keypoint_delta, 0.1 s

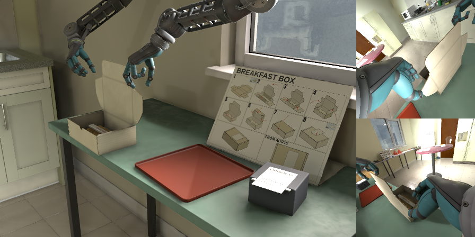R -358 310 1447, 62 72 -31, -45 0 -89, 37, tips 15 21 125, 24 72 125, 6 72 125, -10 40 66. L -127 295 1192, -3 100 7, 96 1 29, 35, tips 15 -22 124, 23 -72 125, 6 -72 125, -10 -40 66. Base. Camera 1330, 0 33 94, 100 0 0

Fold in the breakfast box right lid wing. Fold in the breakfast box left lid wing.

R510507492498500496502500504t500500500i500500500m500500500r500500500 L496510506504500501496500499t500500500i500500500m500500500r500500500 B500500500
